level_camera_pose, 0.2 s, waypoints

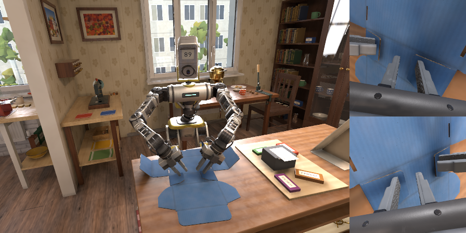R 11 601 816, 54 84 6, 83 -55 11, 30. L 108 604 827, -56 83 -7, 82 56 10, 29. Base. Camera 636, -1 36 93, 100 4 0
R503650454554584506583445511030 L527651457444583493582556510029 B500500500

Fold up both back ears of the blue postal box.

R503652454556583507582444511030 L527653457445583493582556510030
